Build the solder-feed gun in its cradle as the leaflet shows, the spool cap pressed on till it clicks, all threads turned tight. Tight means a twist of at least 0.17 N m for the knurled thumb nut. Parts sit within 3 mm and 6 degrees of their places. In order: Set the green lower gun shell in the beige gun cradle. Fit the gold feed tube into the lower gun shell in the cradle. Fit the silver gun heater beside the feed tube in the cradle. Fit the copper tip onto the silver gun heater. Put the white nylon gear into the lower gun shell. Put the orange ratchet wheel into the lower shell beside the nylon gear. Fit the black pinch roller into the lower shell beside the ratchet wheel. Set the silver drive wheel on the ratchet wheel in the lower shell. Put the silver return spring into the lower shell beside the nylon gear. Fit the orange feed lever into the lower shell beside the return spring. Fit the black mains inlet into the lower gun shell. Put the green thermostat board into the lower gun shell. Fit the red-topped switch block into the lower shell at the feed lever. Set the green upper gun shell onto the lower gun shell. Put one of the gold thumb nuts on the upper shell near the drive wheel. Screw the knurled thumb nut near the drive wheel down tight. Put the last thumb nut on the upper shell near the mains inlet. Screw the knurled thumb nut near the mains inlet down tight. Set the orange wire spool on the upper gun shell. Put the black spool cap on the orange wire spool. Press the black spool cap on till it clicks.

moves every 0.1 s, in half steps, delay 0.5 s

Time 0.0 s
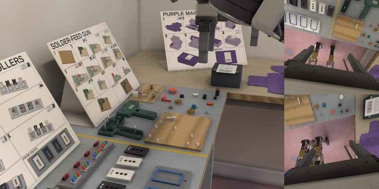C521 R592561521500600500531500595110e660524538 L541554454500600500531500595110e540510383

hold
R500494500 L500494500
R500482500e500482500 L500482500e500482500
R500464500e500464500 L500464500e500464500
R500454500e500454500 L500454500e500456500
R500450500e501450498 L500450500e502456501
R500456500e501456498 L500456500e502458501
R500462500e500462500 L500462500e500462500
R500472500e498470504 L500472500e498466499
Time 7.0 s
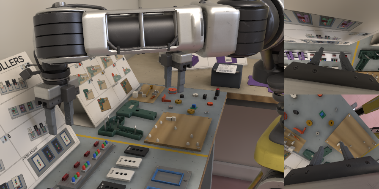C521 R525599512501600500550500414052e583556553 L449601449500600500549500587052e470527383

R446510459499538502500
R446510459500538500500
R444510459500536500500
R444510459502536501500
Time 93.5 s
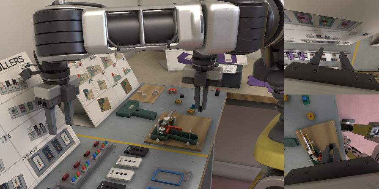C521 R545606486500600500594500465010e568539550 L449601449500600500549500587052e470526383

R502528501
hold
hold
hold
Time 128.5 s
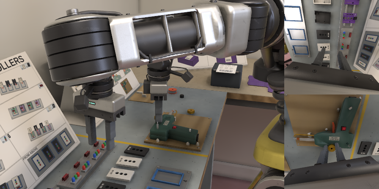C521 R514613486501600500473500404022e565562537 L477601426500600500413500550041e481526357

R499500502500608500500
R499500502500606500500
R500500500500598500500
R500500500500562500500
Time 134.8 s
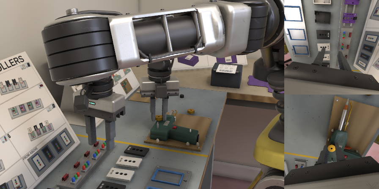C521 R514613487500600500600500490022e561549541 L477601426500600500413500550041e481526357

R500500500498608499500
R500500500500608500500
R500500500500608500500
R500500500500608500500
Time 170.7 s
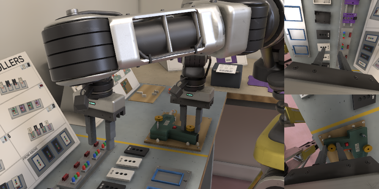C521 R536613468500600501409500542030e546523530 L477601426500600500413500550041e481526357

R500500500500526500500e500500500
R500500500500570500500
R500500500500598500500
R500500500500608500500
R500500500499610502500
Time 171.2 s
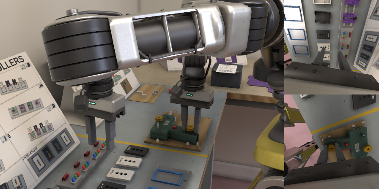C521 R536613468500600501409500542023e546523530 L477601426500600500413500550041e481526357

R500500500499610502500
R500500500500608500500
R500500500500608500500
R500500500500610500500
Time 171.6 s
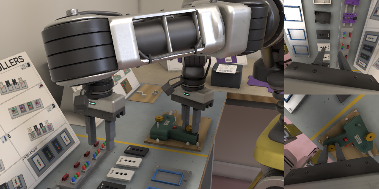C521 R536613468500600501445500583023e547526532 L477601426500600500413500550041e481526357

R500500500500610500500
R500500500500610500500
R500500500500610500500e509522504
R501500498500610500500
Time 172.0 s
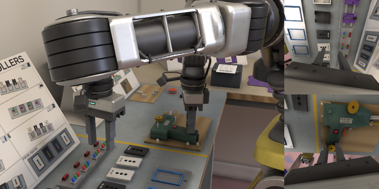C521 R536613468500600500524500597023e549532534 L477601426500600500413500550041e481526357

R500500500500608500500
R500500500500608500500
R500500500502610501500
R500500500502610501500
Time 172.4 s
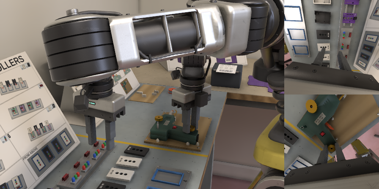C521 R536613468500600500588500547023e552538536 L477601426500600500413500550041e481526357

R500500500500610500500
R500500500500610500500
R500500500502608501500
R500500500502608501500
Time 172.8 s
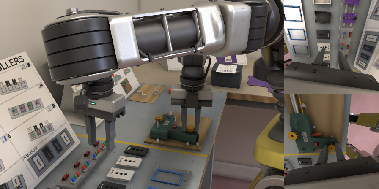C521 R536613468500600500594500466023e554545537 L477601426500600500413500550041e481526357

R500500500500610500500
R500500500500610500500
R500500500502610501500
R498500499502610501500e513530491
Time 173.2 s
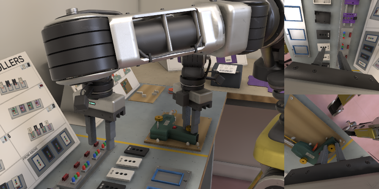C521 R536613468500600500538500407023e558552537 L477601426500600500413500550041e481526357

R498500499500608500500
R500500500500608500500
R500500500500610500500
R500500500500584500500
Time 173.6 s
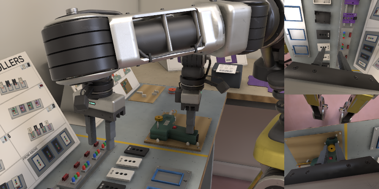C521 R536613468500600500457500410023e562561535 L477601426500600500413500550041e481526357

R500500500500540500500
hold
hold
R500500500500500500510
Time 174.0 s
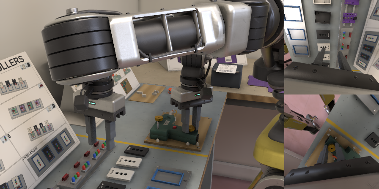C521 R536613468500600500404500471023e566568533 L477601426500600500413500550041e481526357

R500500500500500500507
hold
hold
R500500500500492500500
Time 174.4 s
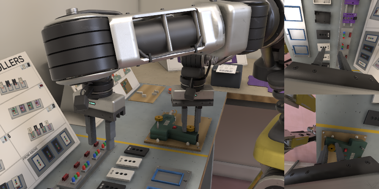C521 R536613468500600500400500499023e568570532 L477601426500600500413500550041e481526357

R500500500500454500500
R500500500500412500500
R500500500500394500500
R501500498500392500500
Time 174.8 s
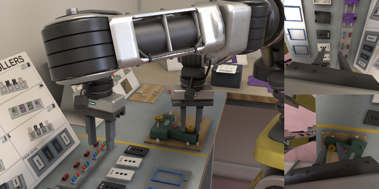C521 R536613468500600500400500499030e568570532 L477601426500600500413500550041e481526357

R501498498500390500500
R500498500500390500500
R500500500500390500500
R500500500501392498500
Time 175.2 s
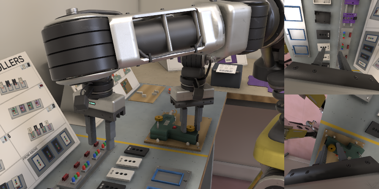C521 R536613469500600500410500456030e564565534 L477601426500600500413500550041e481526357

R500500500501392498500
R500500500498390499500
R500500500498390499500
R500500500500392500500
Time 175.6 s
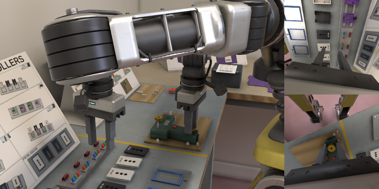C521 R536613468500600500473500404030e560556536 L477601426500600500413500550041e481526357

R498500499500392500500
R500500500500390500500e483460499
R499500502500390500500
R500498500500390500500
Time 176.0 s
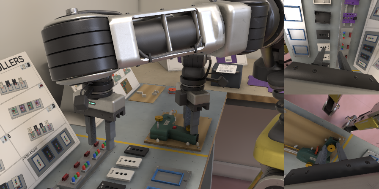C521 R536613468500600500553500415030e556549537 L477601426500600500413500550041e481526357

R500498500500392500500
R500500500501392498500
R500500500501390498500
R500500500498390499500
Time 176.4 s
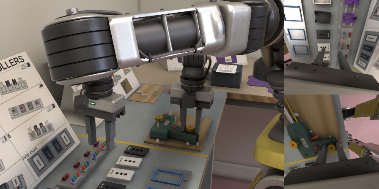C521 R536613468500600500598500482030e553541536 L477601426500600500413500550041e481526357

R500500500498392499500
R500500500500392500500
R500500500500390500500
R500500500500390500500
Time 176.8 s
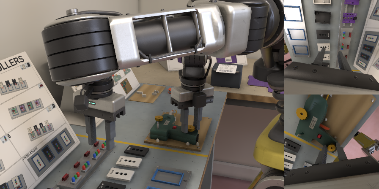C521 R536613468500600501579500561030e550534535 L477601426500600500413500550041e481526357

R500500500500390500500
R500500500500390500500
R500500500500392500500
R500500500500400500500
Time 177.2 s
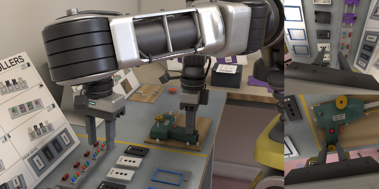C521 R536613468500600500509500600030e548529533 L477601426500600500413500550041e481526357

R500500500500436500500
hold
hold
hold
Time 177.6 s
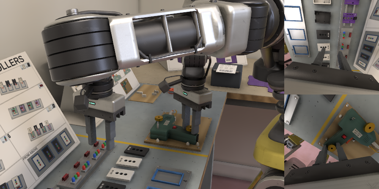C521 R536613468500600500432500573030e547524531 L477601426500600500413500550041e481526357

R500500500500500500483
hold
hold
hold
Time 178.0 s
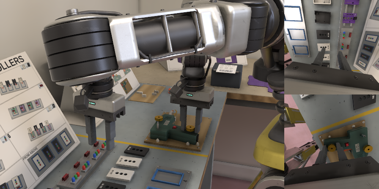C521 R536613468500600500409500542030e546522530 L477601426500600500413500550041e481526357

R500500500500524500500
R500500500500570500500e502510501
R500500500500600500500 Le497494501
R500500500500608500500
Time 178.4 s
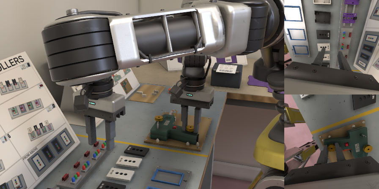C521 R536613468500600500409500542023e546522530 L477601426500600500413500550041e481526357

R500500500500608500500
R500500500500610500500
R500500500500610500500
R500500500500610500500
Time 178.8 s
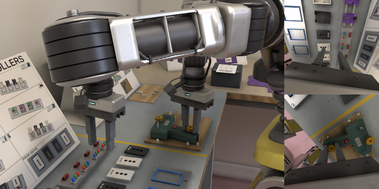C521 R536613468500600500437500577023e547524531 L477601426500600500413500550041e481526357

R500500500500610500500
R500500500500608500500
R501500498500608500500
R501500498500610500500
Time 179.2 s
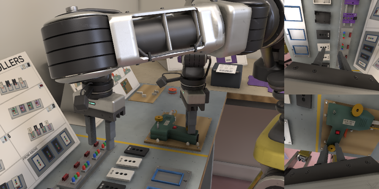C521 R536613468500600500514500599023e549530534 L477601426500600500413500550041e481525357

R500500500500610500500
R500500500500610500500
R500500500500610500500e511524505
R500500500500610500500
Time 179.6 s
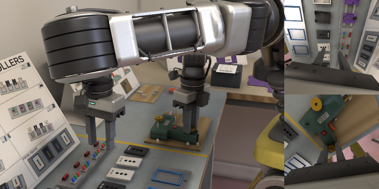C521 R536613468500600500583500556023e551536535 L477601426500600500413500550041e481525357

R500500500500608500500
R500500500500608500500
R500500500500610500500
R500500500499610502500
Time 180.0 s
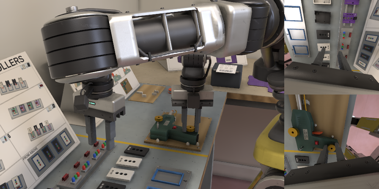C521 R536613468500600500597500476023e553543536 L477601426500600500413500550041e481525357

R498500499499610502500
R498500499500610500500
R500500500500610500500
R500500500500608500500
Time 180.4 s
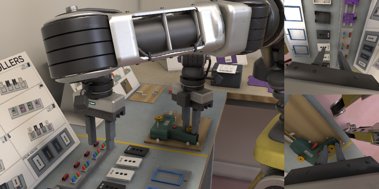C521 R536613468501600500548500412023e557550537 L477601426500600500413500550041e481525357

R500500500500608500500
R500500500500610500500e516532490
R500500500500610500500
R498500499500608500500
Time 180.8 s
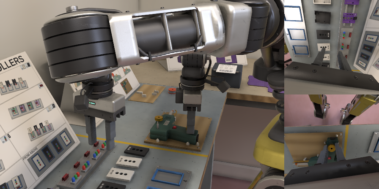C521 R536613468500600500466500406023e561558536 L477601426500600500413500550041e481525357

R500500500500584500500
R500500500500540500500
R500500500500510500500
hold
